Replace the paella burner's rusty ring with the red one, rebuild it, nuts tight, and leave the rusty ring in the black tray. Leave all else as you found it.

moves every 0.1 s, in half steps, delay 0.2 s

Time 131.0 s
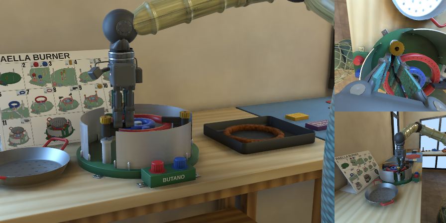C513 R475573539501600500469500595009e588488566

R493500512499462502500
R490498513500460500500
R489498512500460500500
R491498508500462500500
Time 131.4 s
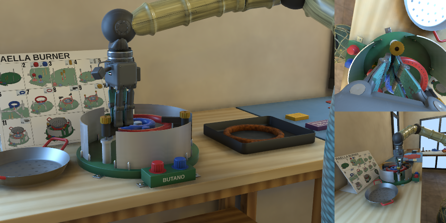C513 R474573542500600500443500582009e588492569

R491498508499466502500
R492498507499472502500
R494498503500480500500
R496500503500488500500
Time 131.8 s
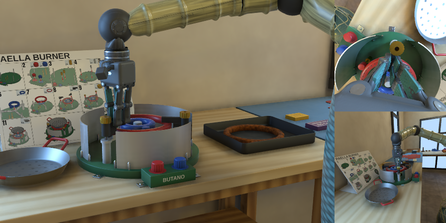C513 R472573545500600500423500563009e587496570

R497502501
R500506500
R501508498
R501506498
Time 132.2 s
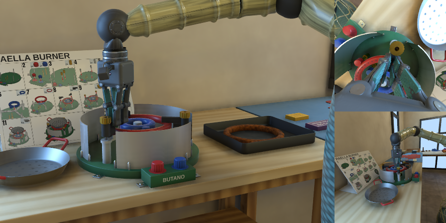C513 R471573545500600500418501557009e586497570

R500504500
R500504500
hold
hold
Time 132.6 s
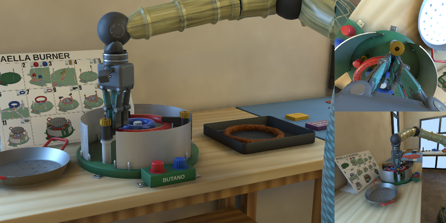C513 R471575545500600500418500557009e586497570

R500500500500500500521
hold
hold
hold
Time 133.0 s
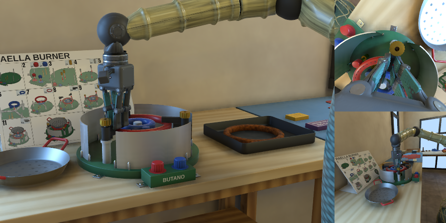C513 R471575545500600500418500557030e586497570

R499498497
R492488489
R487478481
R480480482
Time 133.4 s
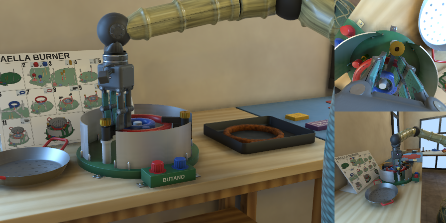C513 R470574544500600500418501557031e585497570

R477488485
R474498474
R468500464
R461500455
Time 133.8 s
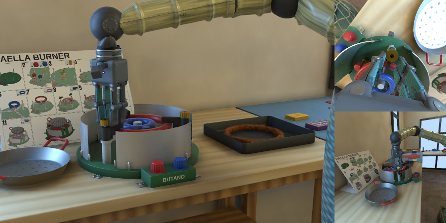C513 R466571540501600499418501557032e581496566

R465500455
R486500467
R506500485501500503500
R525500509
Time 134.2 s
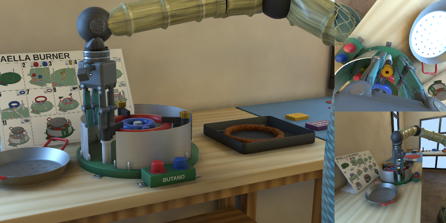C513 R461571532501600500418501557031e575496562

R532498532
R537498544
R536498543
R515498534
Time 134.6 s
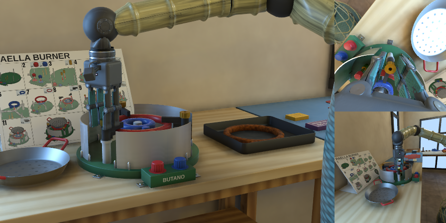C513 R465571535500600500418500557031e579495564

R493500517
R476500489
R469502466
R463502456
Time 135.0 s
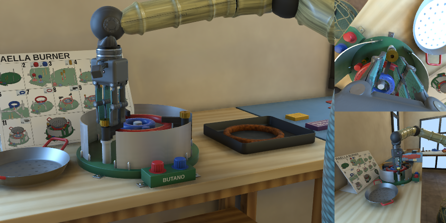C513 R466571540500600499418501557032e581496567

R465502455
R485500466
R507500483
R525500509e524486511
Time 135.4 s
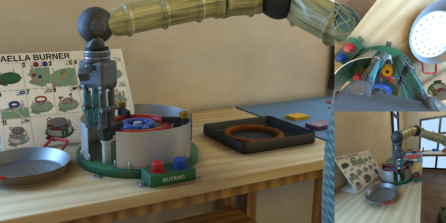C513 R461571531501600500418501557031e575496562

R531498534e534490521
R536498543
R536498543
R515500534
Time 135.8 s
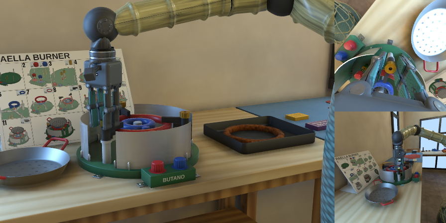C513 R465571535500600500418500557031e579495564

R493500517
R476500489
R469500466
R463500456
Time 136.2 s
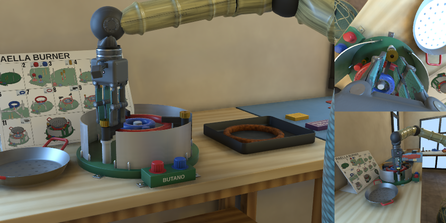C513 R467571541500600499418500557031e582495567

R464500457
R485500466
R505500482
R525500509
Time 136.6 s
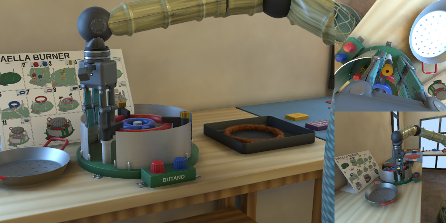C513 R461571531501600500418501557031e575496562

R531498534
R537498544
R534498542
R515498531
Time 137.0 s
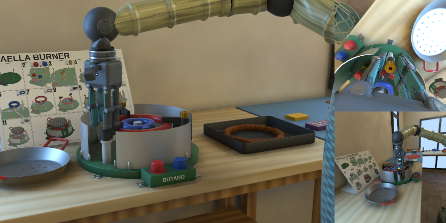C513 R465571535500600500418500557031e579495564

R494498515
R475500491
R469502466
R463502456
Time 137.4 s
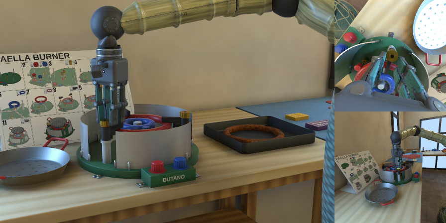C513 R466571540500600499418501557032e581496566

R464502457
R485502466
R507500483
R525498509
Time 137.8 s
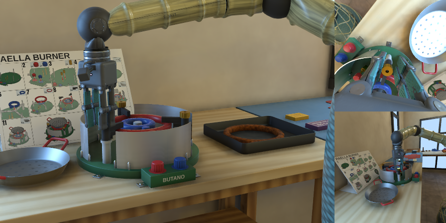C513 R461571532501600500418501557031e575496562

R532496532
R536496543
R536498543
R515498534
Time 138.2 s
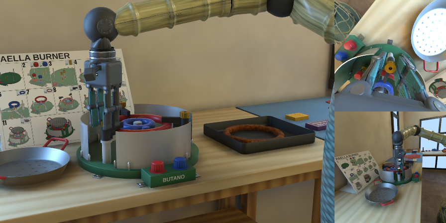C513 R465571535500600500418500557031e579495565

R493498517
R475500488
R467502465
R463502456
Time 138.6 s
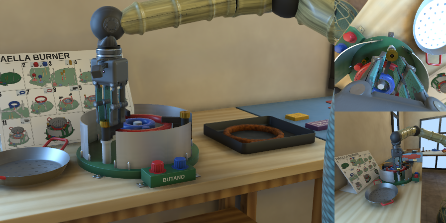C513 R467571541500600499418500557032e582496567

R464500457
R476500473
hold
hold
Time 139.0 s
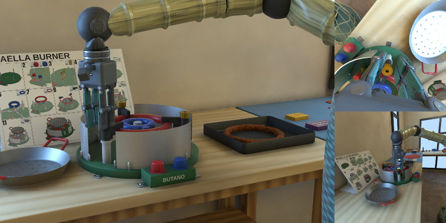C513 R461571532501600500418501557031e575496562

hold
R505500496
R516500493
R525498509
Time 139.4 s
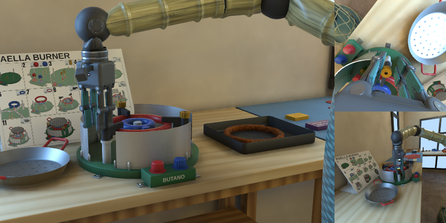C513 R460571532501600499418501558031e574496562

R531498531
R537498544
R536498543
R514498533
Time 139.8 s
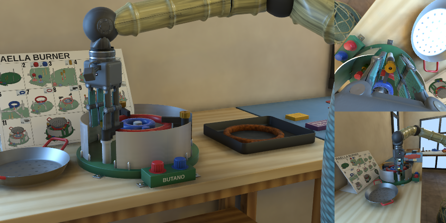C513 R466571537500600500418500557032e581495566

R494498515
R476500489
R469502466
R463502456
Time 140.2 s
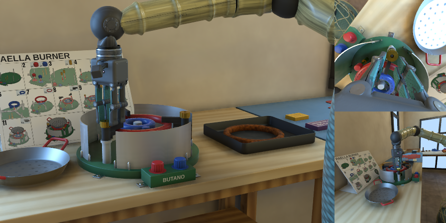C513 R467571541500600500418500557031e582496568

R464500457
R486500467e485490482
R507500483
R525498509
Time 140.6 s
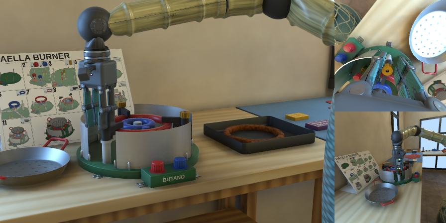C513 R461571531501600500418501557031e575496562

R531498534
R538500547
R535500545
R518500538
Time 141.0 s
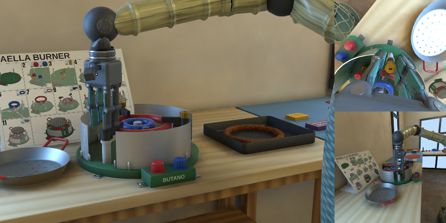C513 R465571536499600500418499557032e581495566

R497500521
R477500492
R467502465
R460500452
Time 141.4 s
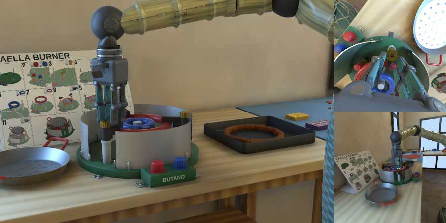C513 R467571540501600499418501557032e581496566

R461502451
R481500460
R502500476
R523500508
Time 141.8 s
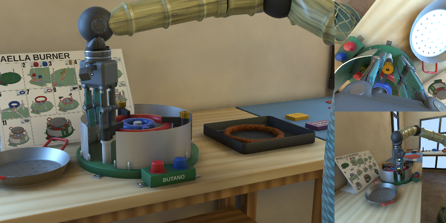C513 R461571532501600500418501557031e576496562

R531498534
R522500531
R506500517
hold
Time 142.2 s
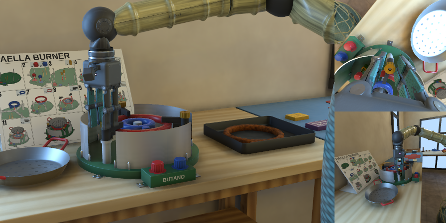C513 R464571534499600500418500557031e578495564

hold
hold
hold
hold
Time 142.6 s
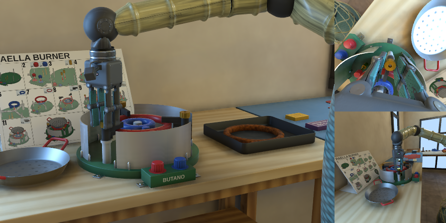C513 R465571536500600500418500557031e579496565

R500500500500500500469
hold
hold
R500500500
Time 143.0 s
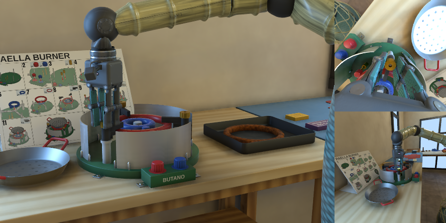C513 R464571536500600500418500557022e579496565

R500500500500504500500
R500500500500526500500
R500500500500550500500
R500500500500562500500
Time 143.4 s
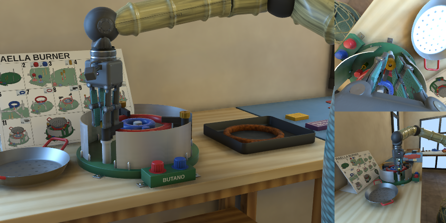C513 R464571536500600500422500562022e579495564

R500500500500560500500
R500500500502540501500
hold
hold
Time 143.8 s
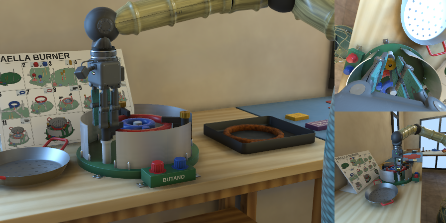C513 R465571536500600500449500586023e579492563

hold
R498500499500506500510
hold
hold
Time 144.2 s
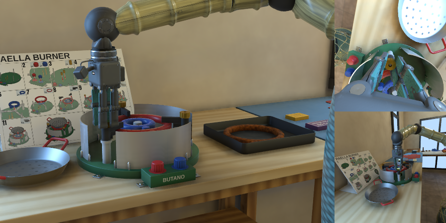C513 R464571536500600500450500587027e579492563

hold
R501490498
R500472500
R500450500500498500500
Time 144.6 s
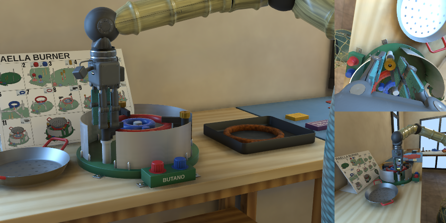C513 R464571536500600500452500588034e579491562

R499428497
R495424488506492506500
R487440474514480512500
R478464458520466521500
